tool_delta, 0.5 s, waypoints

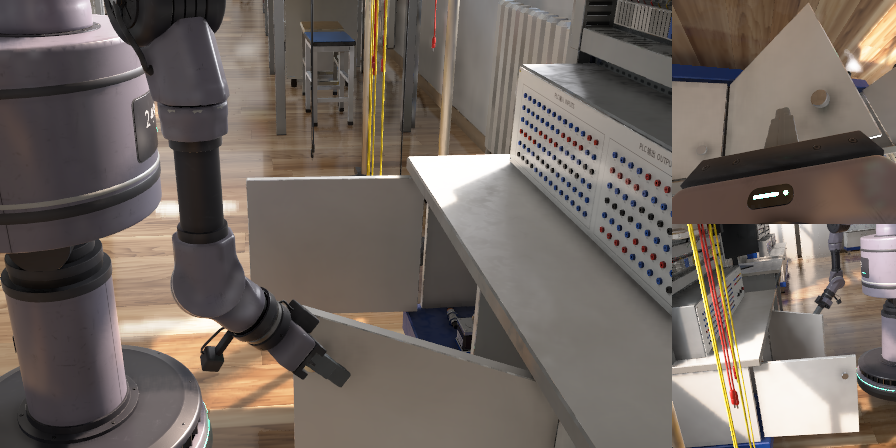R 7 583 816, 59 73 35, -51 0 86, 0. Camera 1046, 0 40 92, 100 -1 0

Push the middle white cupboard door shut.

R491509508502500502501
